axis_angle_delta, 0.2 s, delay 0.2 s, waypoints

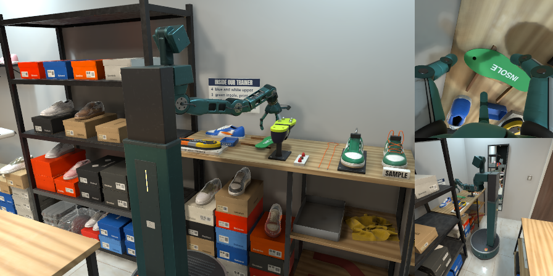R 676 -285 87, 0 0 -100, -100 7 0, 110, tips 0 -63 152, 55 32 153, -55 32 153. Base. Camera -1141 -853 559, 84 47 -27, 48 -87 -3

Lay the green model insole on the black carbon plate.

position: 0.0 0.0 -2.8; rotation: -0.13 -0.25 0.96 0.3; gripper: 11.1; thumb: 0.0 0.0 0.0; index: 0.0 0.0 0.0; middle: 0.0 0.0 0.0
base: 0.0 0.0 0.0
